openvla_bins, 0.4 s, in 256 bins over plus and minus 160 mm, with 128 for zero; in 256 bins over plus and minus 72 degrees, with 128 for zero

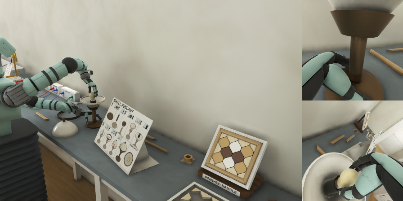R -390 -39 1892, 0 94 34, 70 24 -67, 46, tips 13 10 105, 18 69 106, 3 69 106. L -393 145 1957, 59 77 -25, -70 33 -63, 81, tips 14 9 103, 18 -89 104, 3 -90 105. Base. Camera 845, 0 -94 -35

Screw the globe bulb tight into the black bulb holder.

127 128 128 128 43 97 154 128 128 128 128 128 128 128 128 127 128 128 128 128 128 128 225 128 128 128 128 128 128 128 128 128 128 128 128
